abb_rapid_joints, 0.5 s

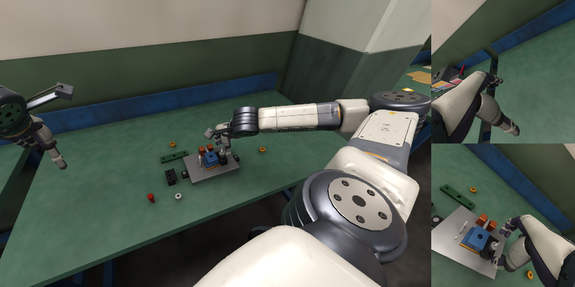R joints 93 96 -108 130 43 -62 72, 429 -432 103, 3 -2 -100, 91 -40 3, 53, tips 15 11 124, 24 79 125, 6 79 126, -10 40 65, -21 39 59. L joints 83 14 -66 87 47 -96 62, 625 -2 253, 0 0 -100, -100 0 0, 96, tips 15 12 123, 21 -106 124, 4 -106 125, -13 -107 122, -28 -104 102. Torso joints 715. Base. Head -46 43. Camera 107 -60 582, 51 -53 -68, -72 -69 0
T_ROB_R: MoveAbsJ [93.3,96.0,-108.0,130.2,42.5,-62.4,71.9], vmax, fine, tool0;
T_ROB_R: g_MoveTo 53.3;
T_ROB_R: Set_thumb [15.2,10.7,124.3];
T_ROB_R: Set_index [23.5,78.9,125.3];
T_ROB_R: Set_middle [5.9,79.1,125.5];
T_ROB_R: Set_ring [-10.1,39.6,64.7];
T_ROB_R: Set_little [-21.3,39.2,59.0];
T_ROB_L: MoveAbsJ [82.7,13.7,-65.9,87.5,46.5,-96.4,61.8], vmax, fine, tool0;
T_ROB_L: g_MoveTo 96.0;
T_ROB_L: Set_thumb [15.1,12.0,123.1];
T_ROB_L: Set_index [21.1,-105.7,124.2];
T_ROB_L: Set_middle [4.0,-106.2,125.3];
T_ROB_L: Set_ring [-12.5,-106.9,121.6];
T_ROB_L: Set_little [-28.1,-104.4,102.2];
Set_torso [715.4];
Set_base [0.0,0.0,0.0];
Set_head [-46.0,43.1];

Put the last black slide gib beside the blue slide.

T_ROB_R: MoveAbsJ [95.6,80.7,-102.9,132.0,46.2,-79.2,79.9], vmax, fine, tool0;
T_ROB_R: g_MoveTo 64.6;
T_ROB_R: Set_thumb [15.1,7.1,124.6];
T_ROB_R: Set_index [23.5,86.3,125.1];
T_ROB_R: Set_middle [5.9,86.1,125.3];
T_ROB_R: Set_ring [-10.2,39.8,64.8];
T_ROB_R: Set_little [-21.0,39.2,59.1];
T_ROB_L: MoveAbsJ [82.4,13.8,-66.0,87.6,46.3,-96.2,61.9], vmax, fine, tool0;
Set_torso [718.1];
Set_head [-46.0,43.0];
